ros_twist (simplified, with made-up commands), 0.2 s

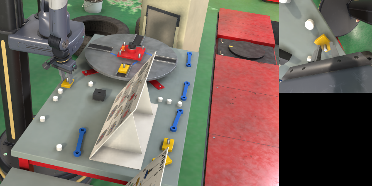R 180 -166 28, 7 23 -97, -95 32 0, 30. Base. Camera 710 -1619 1011, -11 82 -56, 98 19 9

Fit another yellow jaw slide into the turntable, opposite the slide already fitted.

twist: {linear: {x: 0.000, y: 0.000, z: 0.002}, angular: {x: -0.04, y: 0.02, z: 0.00}}
gripper: {position: 0.000}
cmd_vel: {linear: {x: 0.000, y: 0.000}, angular: {z: 0.00}}
